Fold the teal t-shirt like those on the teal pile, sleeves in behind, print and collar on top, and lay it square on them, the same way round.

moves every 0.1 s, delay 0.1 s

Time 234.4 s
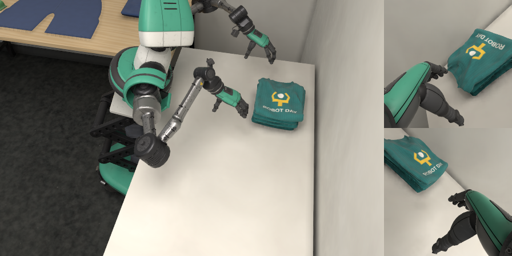C548 R532769514500600500600500491096t515488623i521606624m504606625r488607622l472601604e460752452 L570769594508600495408509538096t515512623i522394624m504394625r487393622l473399604e517749681

L478501525
L479501522
L481501520
L482501518501499500500
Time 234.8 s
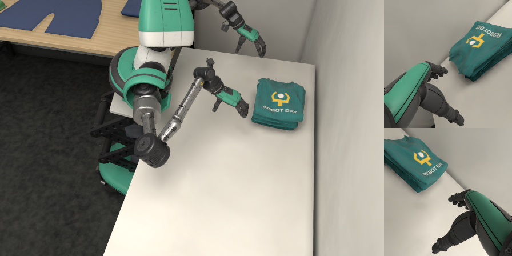C548 R532769514500600500600500491096t515488623i521606624m504606625r488607622l472601604e460752452 L560769606508600496408509537096t515512623i522394624m504394625r487393622l473399604e505751693

L484501516
L487501512
L493500506
hold
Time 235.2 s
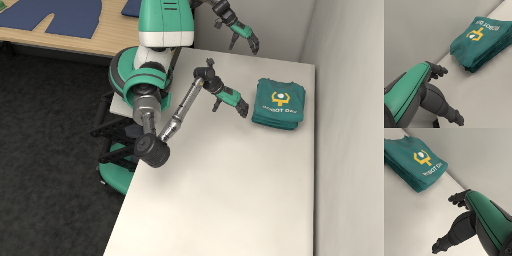C548 R532769514500600500600500491096t515488623i521606624m504606625r488607622l472601604e460752452 L555770611508600497407509537096t515512623i522394624m504394625r487393622l473399604e498752698

hold
hold
hold
hold
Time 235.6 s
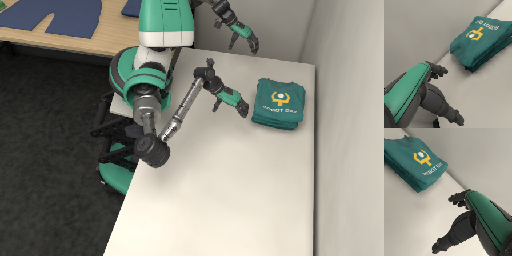C548 R532769514500600500600500491096t515488623i521606624m504606625r488607622l472601604e460752452 L555770611508600497407509537096t515512623i522394624m504394625r487393622l473399604e499752697

hold
hold
hold
hold
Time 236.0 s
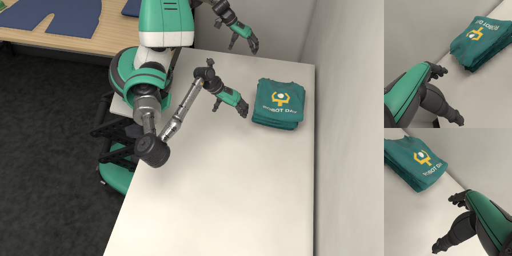C548 R532769514500600500600500491096t515488623i521606624m504606625r488607622l472601604e460752452 L555770611508600497407509537096t515512623i522394624m504394625r487393622l473399604e499752697

hold
hold
hold
hold
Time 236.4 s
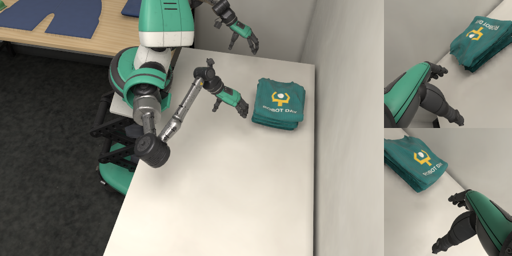C548 R532769514500600500600500491096t515488623i521606624m504606625r488607622l472601604e460752452 L555770611508600497407509537096t515512623i522394624m504394625r487393622l473399604e499752697

done
